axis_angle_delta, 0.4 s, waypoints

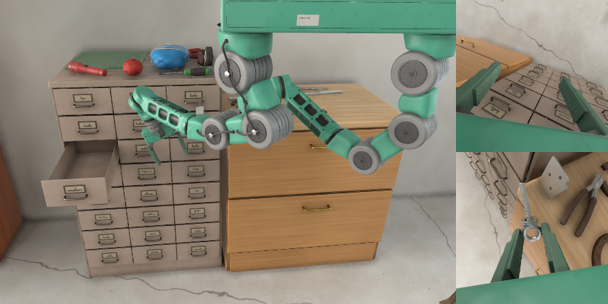R 418 175 829, 48 40 -78, 88 -25 41, 30. L 290 478 748, -2 -38 -93, -9 92 -37, 104. Base. Camera -991 304 1416, 89 -3 -45, -2 -100 1

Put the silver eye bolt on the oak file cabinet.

right position: 10.1 -10.6 4.6; rotation: -0.42 0.71 0.56 18.1; gripper: 2.0
left position: 0.1 0.0 0.0
base: 0.0 0.0 0.0
